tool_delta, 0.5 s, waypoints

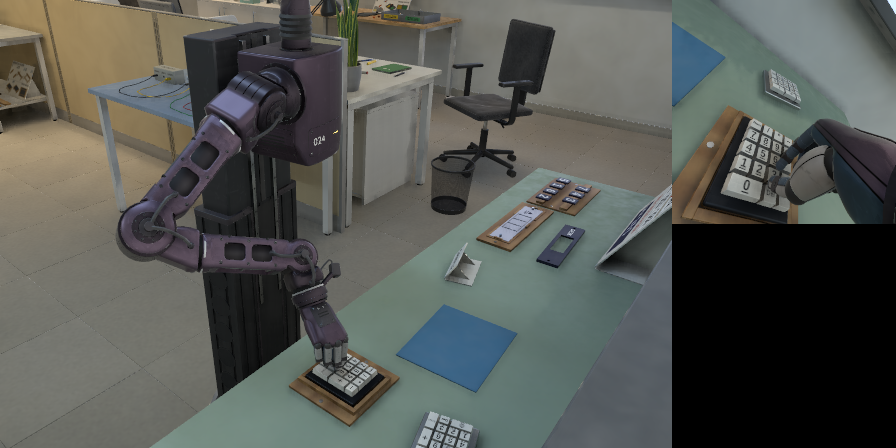R 0 695 777, 2 100 -3, 55 -4 -84, 2, tips 13 29 104, 13 50 105, 5 37 62, -8 34 56, -18 33 50. Base. Camera 1502, 0 47 88, 100 -1 0

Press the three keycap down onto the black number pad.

R500498496503500500512t500492501i499507500m500500500r500500500l500500500
